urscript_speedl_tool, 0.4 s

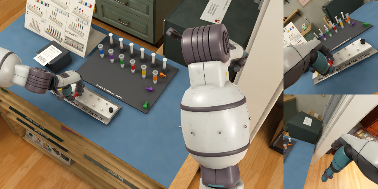R 201 697 546, 0 100 0, 76 0 65, 119, tips 21 -14 152, 30 130 154, 6 130 155. L -309 1124 790, 2 100 3, -54 3 -84, 20, tips 22 -36 153, 34 -74 155, 9 -79 155. Base. Camera 1189, -1 82 57, 100 2 0

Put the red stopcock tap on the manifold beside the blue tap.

speedl(in_tool([0.000, 0.000, 0.000, 0.00, 0.00, 0.00]), a=5) # right
rq_move(0) # right
set_thumb([0.000, 0.000, 0.000]) # right
set_index([0.000, 0.000, 0.000]) # right
set_middle([0.000, 0.000, 0.000]) # right
speedl(in_tool([0.004, 0.000, 0.012, 0.05, -0.07, 0.06]), a=5) # left
rq_move(243) # left
set_thumb([0.000, 0.000, 0.000]) # left
set_index([0.000, 0.000, 0.000]) # left
set_middle([0.000, 0.004, -0.002]) # left
set_base([0.000, 0.000, 0.000])
